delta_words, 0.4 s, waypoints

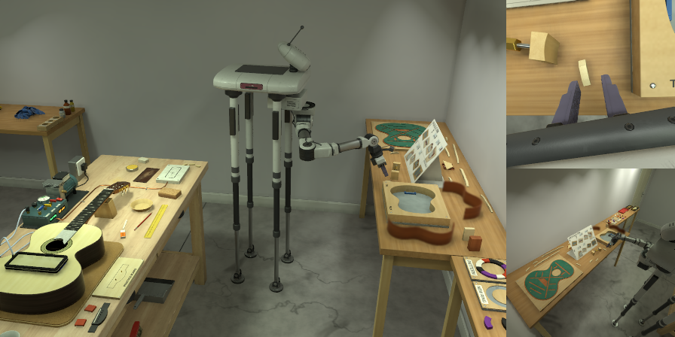R 739 1182 2435, 45 89 0, 0 0 -100, 30. Base. Camera 1256, 0 43 90, 100 1 0

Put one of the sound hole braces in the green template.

R right 18 down 38 away 13
